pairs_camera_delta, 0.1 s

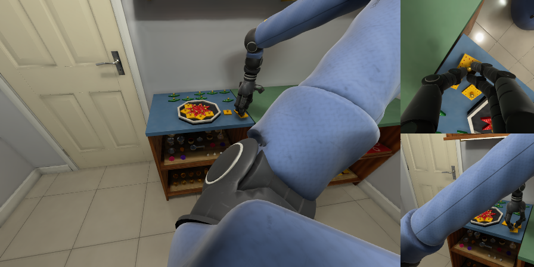R 246 -135 854, -1 77 64, -74 43 -52, 2, tips 0 -11 177, 15 17 179, -15 9 177. Base. Head -64 39. Camera 1271, 0 -77 -63

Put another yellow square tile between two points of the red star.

position x=-18 y=-21 z=-7 rotation rx=-0.1 ry=+5.3 rz=+4.3 grip=-2 thumb thumb_x=+0 thumb_y=+3 thumb_z=-1 index index_x=+0 index_y=-4 index_z=-1 middle middle_x=+0 middle_y=+0 middle_z=+0 | base forward=+0 left=+0 turn_left=+0.0
